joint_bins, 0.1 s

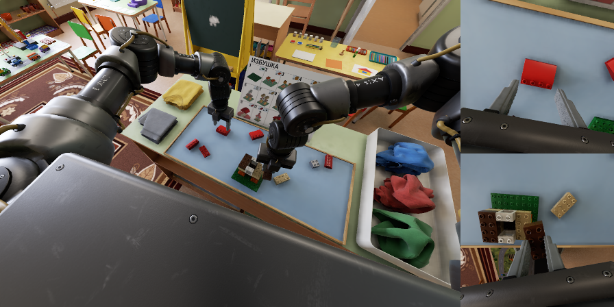R joints 100 2 -110 120 -69 -1 21, 388 -36 153, 0 0 -100, 8 -100 0, 25. L joints 88 24 -111 80 -68 1 137, 584 226 72, -1 0 -100, -18 -98 0, 63. Torso joints 727. Base. Camera 128 21 667, 47 16 -87, 33 -95 0

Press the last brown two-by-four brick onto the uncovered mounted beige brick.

128 125 128 121 129 131 141 0 130 128 129 129 127 129 129 145 124 128 128 128
